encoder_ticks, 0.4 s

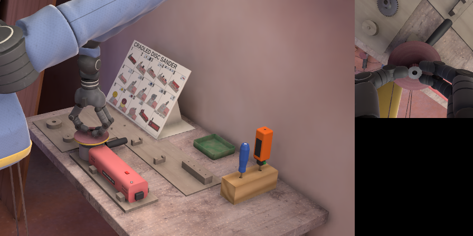R joints 110 9 -126 127 -53 -3 -96, 507 24 104, 0 -1 -100, 46 -89 0, 20, tips 0 -22 158, 15 19 159, -15 21 160. Torso joints 780. Base. Camera -508 -1361 1026, 65 62 -45, 71 -71 5
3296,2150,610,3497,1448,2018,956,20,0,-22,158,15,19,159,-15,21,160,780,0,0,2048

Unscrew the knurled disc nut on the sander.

3320,2134,583,3503,1486,2019,445,4,0,-15,154,15,13,157,-15,13,156,779,0,0,2048
